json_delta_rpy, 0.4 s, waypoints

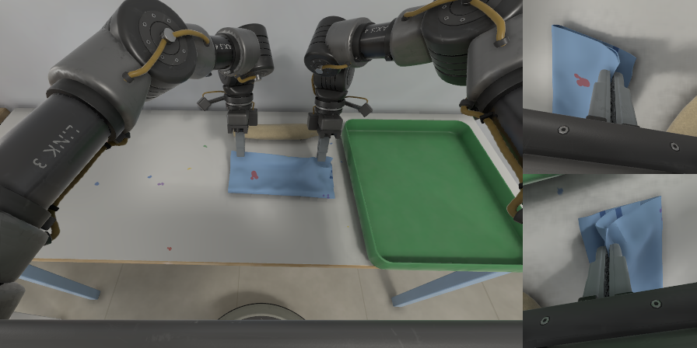R 545 -158 47, -40 1 -92, -92 2 40, 2. L 560 56 48, -40 1 -92, 92 -2 -40, 2. Base. Head 0 55. Camera 123 0 566, 57 0 -82, 0 -100 0

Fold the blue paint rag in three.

{"right": {"position": {"x": 3.9, "y": -1.2, "z": -7.1}, "rotation": {"roll": 0.0, "pitch": 1.2, "yaw": 0.5}, "grip": 0.03}, "left": {"position": {"x": 1.9, "y": -0.7, "z": -3.1}, "rotation": {"roll": -0.2, "pitch": 0.7, "yaw": 0.0}, "grip": 0.03}}
